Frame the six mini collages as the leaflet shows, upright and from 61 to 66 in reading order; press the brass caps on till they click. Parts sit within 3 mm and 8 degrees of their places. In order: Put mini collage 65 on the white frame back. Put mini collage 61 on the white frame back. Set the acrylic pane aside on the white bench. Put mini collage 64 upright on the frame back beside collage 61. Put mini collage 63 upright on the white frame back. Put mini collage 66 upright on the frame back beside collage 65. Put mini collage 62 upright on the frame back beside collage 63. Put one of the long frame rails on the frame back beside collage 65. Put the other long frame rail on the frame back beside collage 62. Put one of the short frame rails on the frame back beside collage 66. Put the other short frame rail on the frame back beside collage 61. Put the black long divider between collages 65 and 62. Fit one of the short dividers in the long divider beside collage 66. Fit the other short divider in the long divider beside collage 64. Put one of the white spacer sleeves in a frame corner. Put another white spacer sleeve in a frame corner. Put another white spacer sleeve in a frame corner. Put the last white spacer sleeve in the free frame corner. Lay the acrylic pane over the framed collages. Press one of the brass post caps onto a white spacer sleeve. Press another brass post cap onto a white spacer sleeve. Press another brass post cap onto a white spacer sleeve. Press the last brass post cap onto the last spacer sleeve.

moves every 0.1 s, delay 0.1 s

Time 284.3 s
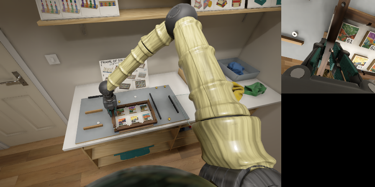C544 R453669381500600500597500524019e539527379 E476544

hold
R499502500
R499504500
R500506500
R500506500
R500506499
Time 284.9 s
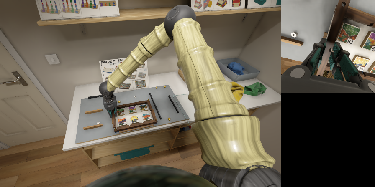C544 R453672382500600500597500524019e538529379 E476544

R500505499
hold
hold
hold
R500503500500500501500
R499507500
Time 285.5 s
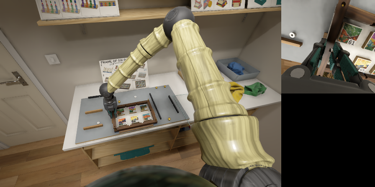C544 R453674382499600500597501524019e537530380 E476544

R499509500499500502500
R499509500
R499509500
R499508499
R499505499
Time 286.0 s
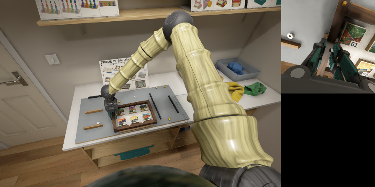C544 R452678381498600499597502524019e537533381 E476544

hold
R499500500500500501500
hold
hold
R499502500500500499500
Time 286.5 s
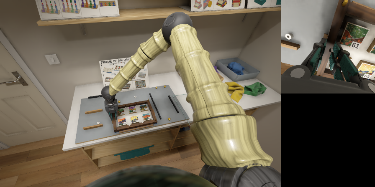C544 R453679381497600499597503524019e537534381 E476544

R499504500
R499504499501500499500
R499502499501500499500
R499501500500500499500
R499500500
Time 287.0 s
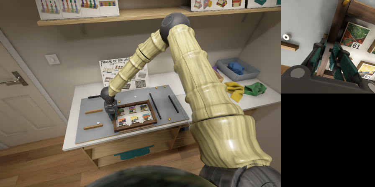C544 R453681381500600500597500524019e534534381 E476544

hold
hold
R499500500500500500510
hold
hold
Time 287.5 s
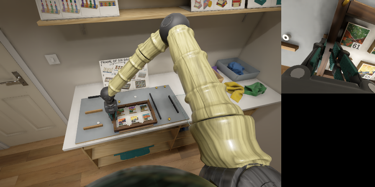C544 R452681382500600500597500524029e534535381 E476544

hold
R501495500
R503487500
R513481505500500500496
R530482513
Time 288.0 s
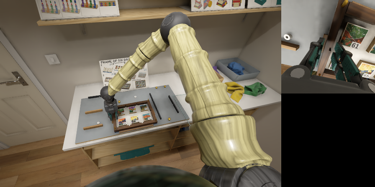C544 R453677382500600500597500524029e538531380 E476544

R545488519
R553493523
R555497524
R554499523
R554500524
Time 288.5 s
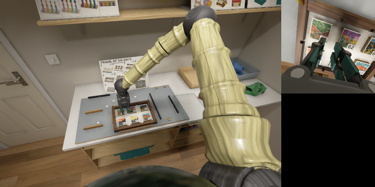C544 R479672393499600500597501524026e565529379 E476544

R555500524
R555500524
R554500524
R554501523
R554502523500499499500
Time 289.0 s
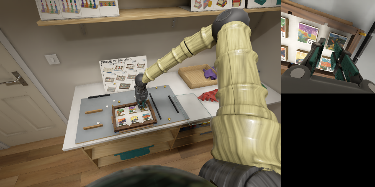C544 R508673406499600500597501524026e591531374 E476544

R549505521
R542509518
R529511513
R515512507
R504510502
